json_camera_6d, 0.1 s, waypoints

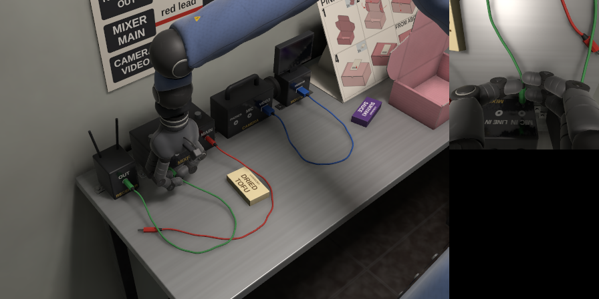R -111 68 1197, -4 71 71, -80 40 -44, 1, tips 0 -14 158, 15 6 160, -15 12 160. Base. Camera 903, 0 -73 -68
{"arm": {"position": [-0.111, 0.068, 1.197], "rotation": [0.598, 0.584, -0.549, -0.801, 0.402, -0.444], "gripper": 0.001, "thumb": [0.000, -0.014, 0.158], "index": [0.015, 0.006, 0.160], "middle": [-0.015, 0.012, 0.160]}, "base": [0.000, 0.000, 0.000]}

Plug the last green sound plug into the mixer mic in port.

{"arm": {"position": [-0.117, 0.057, 1.196], "rotation": [0.596, 0.586, -0.549, -0.802, 0.402, -0.443], "gripper": 0.000, "thumb": [0.000, -0.011, 0.157], "index": [0.015, 0.002, 0.158], "middle": [-0.015, 0.009, 0.159]}, "base": [0.000, 0.000, 0.001]}
